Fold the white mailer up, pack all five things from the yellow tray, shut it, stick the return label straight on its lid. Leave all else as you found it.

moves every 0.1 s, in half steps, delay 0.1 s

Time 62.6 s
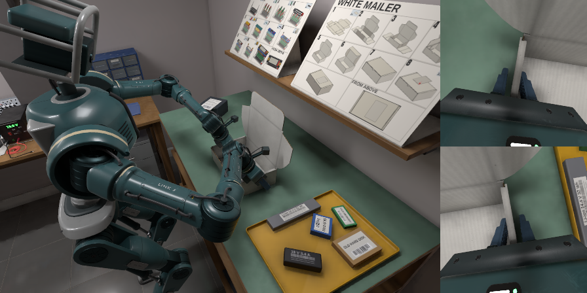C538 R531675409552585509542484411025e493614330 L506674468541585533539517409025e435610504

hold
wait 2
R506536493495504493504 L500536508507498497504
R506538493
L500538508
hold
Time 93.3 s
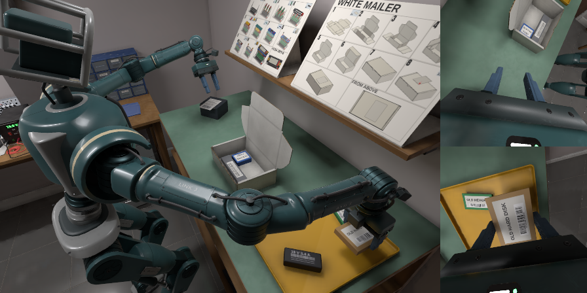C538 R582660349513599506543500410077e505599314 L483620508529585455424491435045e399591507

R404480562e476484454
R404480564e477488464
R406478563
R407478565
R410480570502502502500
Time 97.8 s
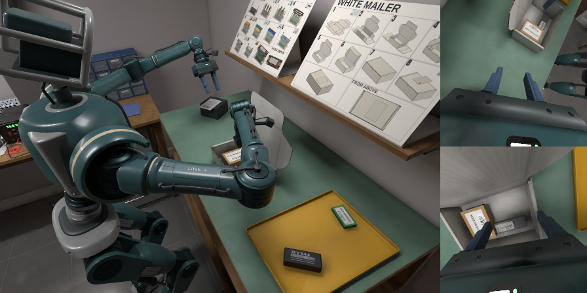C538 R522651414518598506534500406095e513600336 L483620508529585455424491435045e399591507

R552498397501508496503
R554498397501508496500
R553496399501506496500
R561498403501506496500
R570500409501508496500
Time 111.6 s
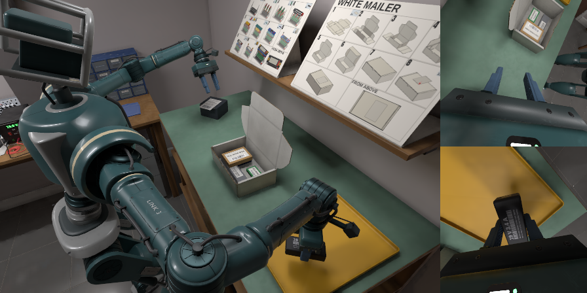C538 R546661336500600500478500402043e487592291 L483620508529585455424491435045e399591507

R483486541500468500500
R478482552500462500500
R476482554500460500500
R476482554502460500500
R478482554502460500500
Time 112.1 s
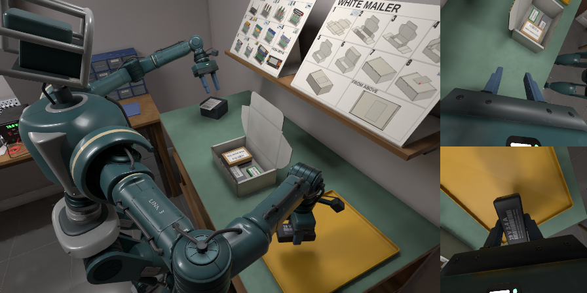C538 R539657350500600500514500401043e489593293 L483620508529585455424491435045e399591507

R478482554500460500500
R476484554500460500500
R476486552500460500500
R476486552500460500500e522504519
R476488552500460500500e522502521
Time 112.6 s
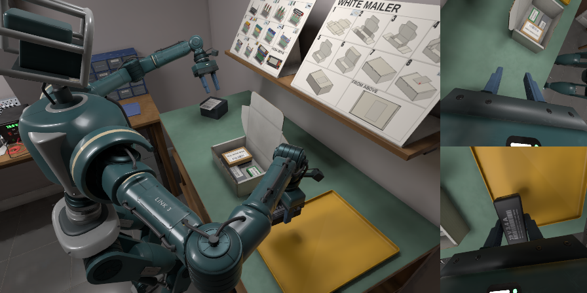C538 R534653362500600500545500411043e494595298 L483620508529585455424491435045e399591507

R476488554500460500500e523502526
R476490554500460500500e524504528
R478492554500460500500
R478494552500460500500
R476494554500460500500
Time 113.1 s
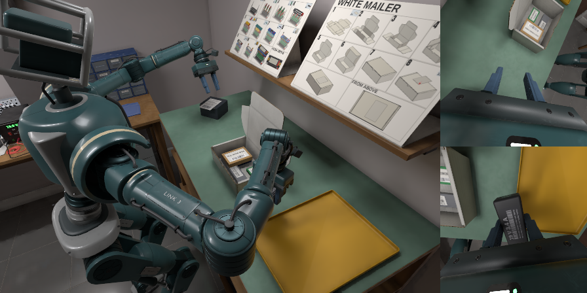C538 R528651376500600500574500433043e500596306 L483620508529585455424491435045e399591507

R476494554502460500500
R476496552502460500500
R476498552500460500500
R476500552500460500500
R478500554500462500500
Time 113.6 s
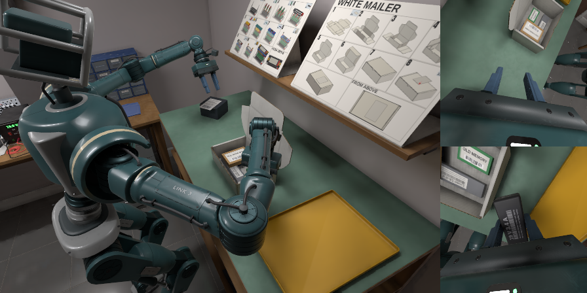C538 R521651391500600500594500467043e506599316 L483620508529585455424491435045e399591507

R478500554500462500500
R476498554500460500500
R476498552500460500500
R476500552502460498500e515498544
R476500552502460498500
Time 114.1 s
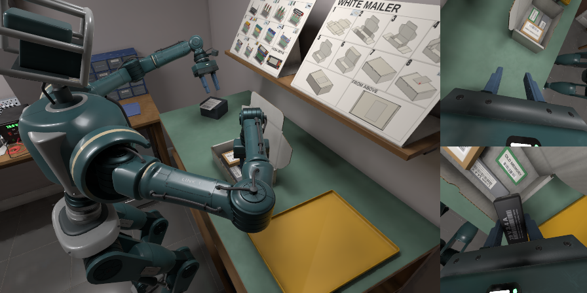C538 R515651404500600500600500499043e511600329 L483620508529585455424491435045e399591507

R476498552500460500500
R476500552500460500500
R478502554500460500500
R478508550500462500500
R483534537500472500500
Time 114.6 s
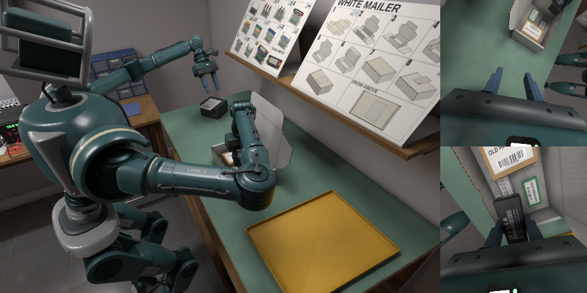C538 R509652417500600500594500535043e513601342 L483620508529585455424491435045e399591507

R489562522502484500500
R496578509
R500576502500498498500
R500560500
R500542500e498512500
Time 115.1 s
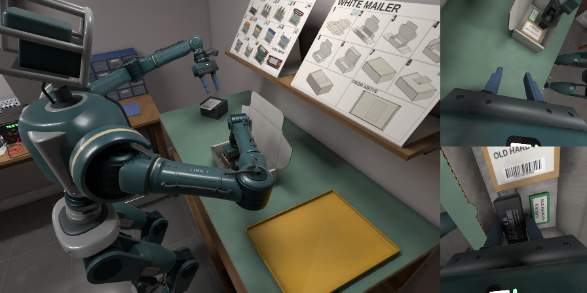C538 R507669420500600500591500542043e512609345 L483620508529585455424491435045e399591507

R500520500e500502500
R500506498e500500500
Re500498498
hold
hold
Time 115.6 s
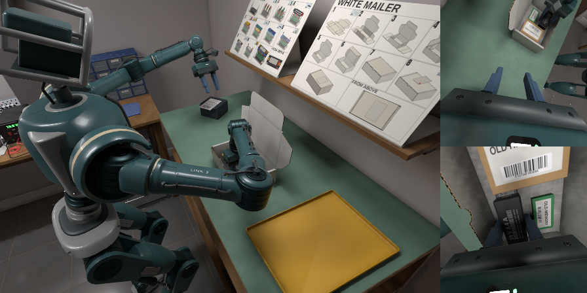C538 R507671420500600500591500542043e512609346 L483620508529585455424491435045e399591507

R500504498500500500514
R500504498500500500513
hold
hold
R500492502
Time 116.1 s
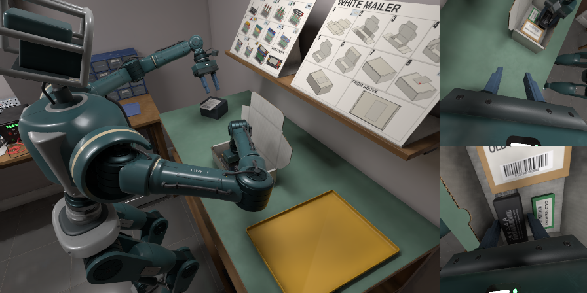C538 R507672420500600500591500542056e512609345 L483620508529585455424491435045e399591507

R500462502
R500426502
R500406500503498503500
R500404502506496508497
R503416507515492514507
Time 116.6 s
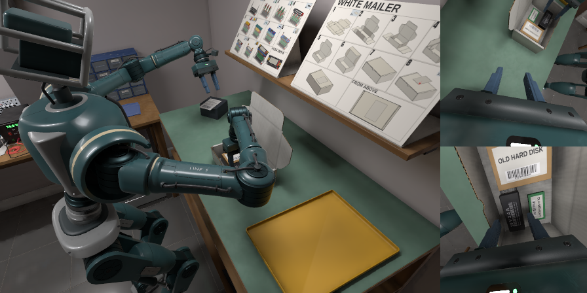C538 R507654420498600503590501543053e513603344 L483620508529585455424491435045e399591507

R506430512522488519497
R506442512527484525500
R506446512529484525497
R506446512529484525500
R506446512528484523500
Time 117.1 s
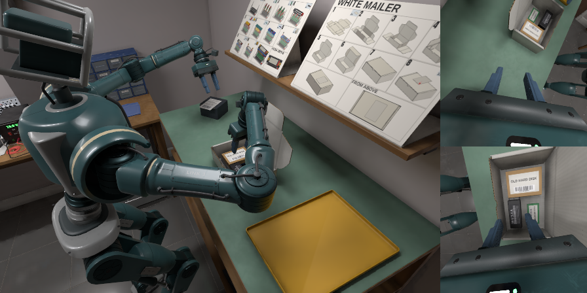C538 R509638423476594523583507555047e513601337 L483620508529585455424491435045e399591507

R506446512528486523500e497498485
R504450509526486522500e498496489
R503466505517492514500
R502488502507496506503
hold
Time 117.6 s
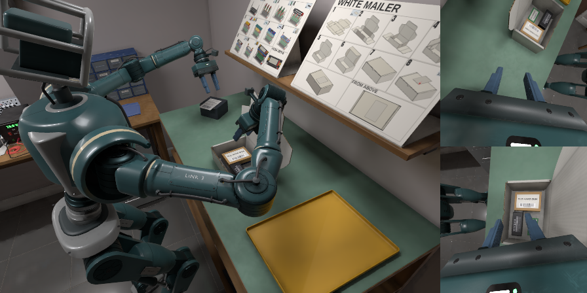C538 R510628425460584536576509565050e512601335 L483620508529585455424491435045e399591507

R500502500500500500494
hold
R500500500
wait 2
B500500495
B500501482
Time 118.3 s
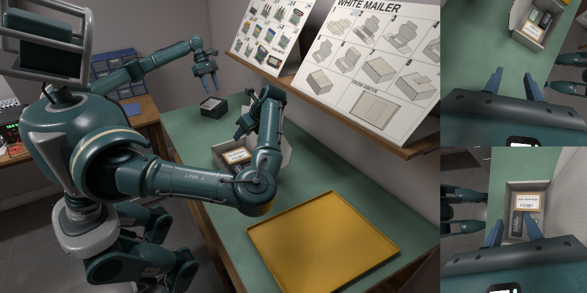C538 R510628425460584536576509564044e512601335 L483620507529585455424491435045e399591507

B500502464
B500502448
B500502438
B501503437
B501503443
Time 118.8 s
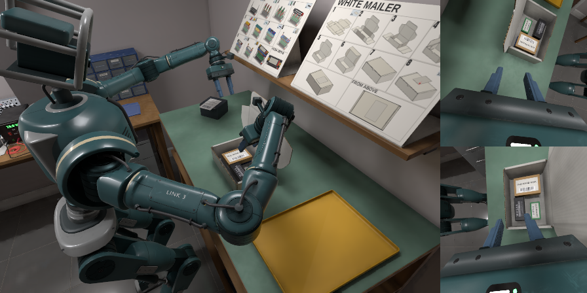C538 R514628403467584543587509549044e500601314 L503620489520585451414491450045e420591504

B500502456
B500501475
hold
hold
hold
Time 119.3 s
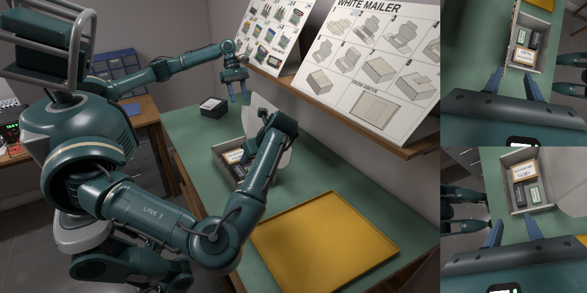C538 R515628394471584545590509542044e494601306 L511620480516585449410491457045e430591502

hold
hold
hold
hold
R536488504 L503500507
R572476508 L505500513
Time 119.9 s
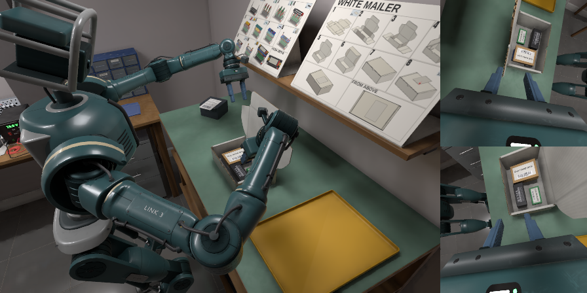C538 R517628394471584545590509542044e494600307 L511620481516585449410491457045e430591502

R588472511 L508500518500502500500
R587476513 L507502516
R589480516500502500500 L507500516
R588484520 L507500516
R581492522 L507500516500502502500
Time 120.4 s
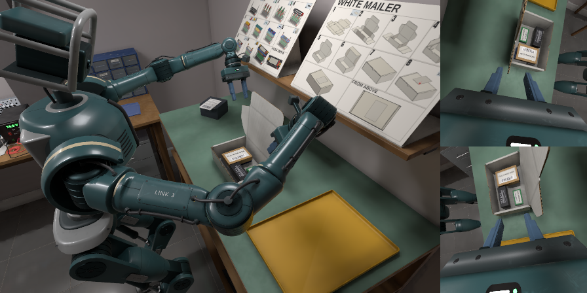C538 R540622398470584546591510541044e501596326 L513620485515585449410491458045e433590499

R573498523498500498500 L507500514
R557500519 L506500512
R530500511
hold
hold
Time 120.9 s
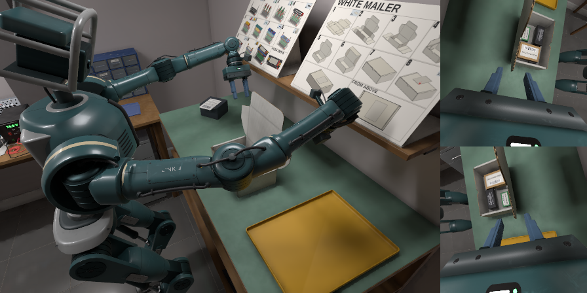C538 R552621402471584545590509542044e502590343 L514620487514585449409491459045e435589496

hold
R495528515500502500497 L503520488500500500497
R488556528500500500486e502528492 L505538477500500500495
R485564531 L507548471
R486550526500500500467 L506544475498498500490
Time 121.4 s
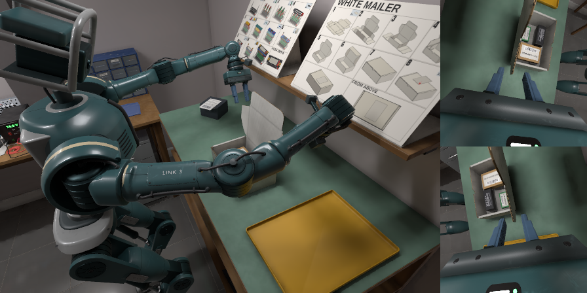C538 R549631406471584545591509541026e502595342 L515628483514585449409490459036e435593497

R490528516 L505536479
L504528482
L503514488
hold
hold
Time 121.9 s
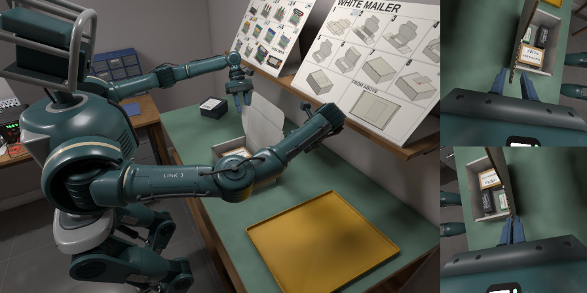C538 R548634408470584545591510541002e502597342 L516632480515584448410490458030e434597497

L500500500500500500470
hold
hold
hold
hold
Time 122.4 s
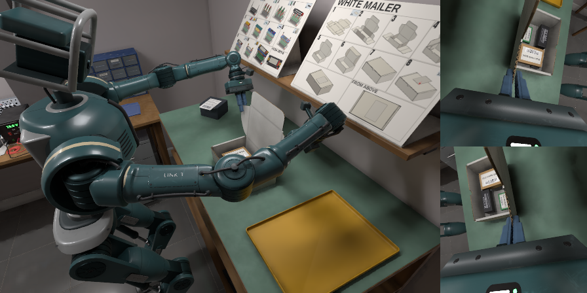C538 R548634408470584545590510542002e502597342 L516632480515584448410490458003e434597497

hold
R502500498500504498500 L500500498500498500500
R498498498498516498500 L495498497502486498500
R493498496499530496500 L489498493504472499500e460500542
R487498495499538496500 L486496491504464499500
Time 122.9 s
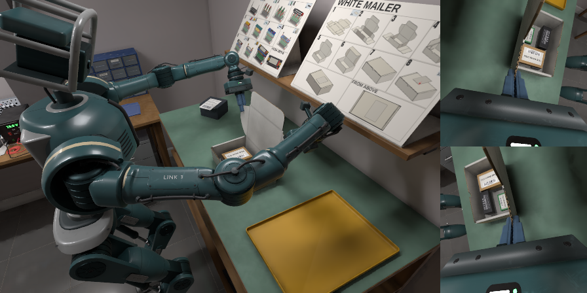C538 R547633407476585547594509532002e502598336 L515633480521585452414492449002e429597502

R485498495499540496500 L486496491504464501500
R487500495498540498500 L488496489502464500500
R486500497498540498500 L488498489502464500500
R486500499498540498500 L487496487502464498500
R486500499499540496500 L489496487500464498500
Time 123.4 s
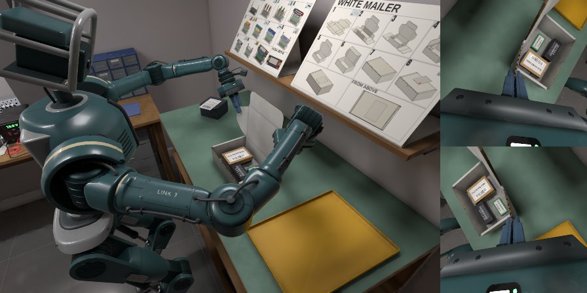C538 R543633407495586551600506499002e499600321 L512632477536586464436495423002e419597510

R486500499499538496500 L491496486500464498500
R485500501498538498500e492488472 L491496486500462500500
R485500501498540498500e493488478 L491496486500462500500e490484510
R487500501498540498500 L493498486500464498500
R487502503498538498500 L493498486500464498500
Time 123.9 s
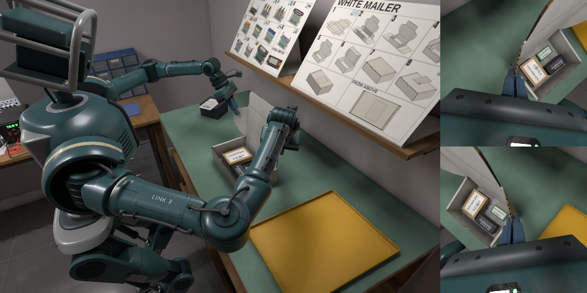C538 R539633407515586548594503465002e497599315 L509632474546586481465498406002e415594513

R489502504498538498500 L493498484500462498500
R489502504498540498500 L495498485500462498500
R489502504498540498500 L495498485500464498500
R489502504498540498500 L497498485498464498500
R489504504500538498500 L495500485498462498500e514488491
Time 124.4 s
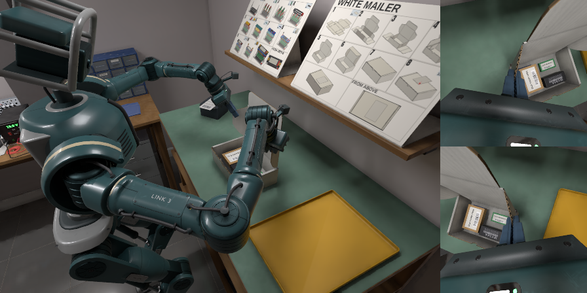C538 R536633409532586540577501436002e498598315 L508632470551586499499500400002e418592511

R487506503501538494500 L493502484501462494500
R483506502502540490500 L492502482502462492500
R483508502504540491500e506500520 L490502481502462490500
R485508503504540491500e507498522 L490504481500462490500
R485508503506540491500 L492504482500462490500
